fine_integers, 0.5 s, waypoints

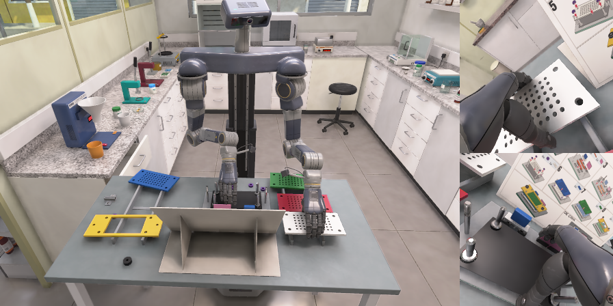R 337 -31 66, 3 5 -100, 100 -1 3, 96, tips 15 -20 118, 21 114 119, 4 115 121, -12 115 117, -28 111 97. L 501 246 61, 5 -1 -100, -100 3 -5, 96, tips 17 11 123, 20 -111 120, 4 -108 125, -13 -109 120, -28 -103 103. Base. Camera 1283 -4 854, -85 -4 -52, -3 100 -2
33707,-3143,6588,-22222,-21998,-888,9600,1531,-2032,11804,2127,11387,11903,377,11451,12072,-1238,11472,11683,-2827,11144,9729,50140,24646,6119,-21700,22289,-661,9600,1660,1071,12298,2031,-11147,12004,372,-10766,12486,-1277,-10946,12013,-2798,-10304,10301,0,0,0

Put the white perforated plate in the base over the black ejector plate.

33469,-14251,9091,-22193,-22150,-577,9600,1528,-2052,11794,2131,11370,11910,381,11449,12077,-1245,11469,11688,-2860,11260,9629,44191,17826,13247,-21675,22247,-665,8982,1161,-2125,12518,2133,-9313,12484,388,-9330,12583,-1183,-10075,12218,-2803,-10318,10311,-1,2,1
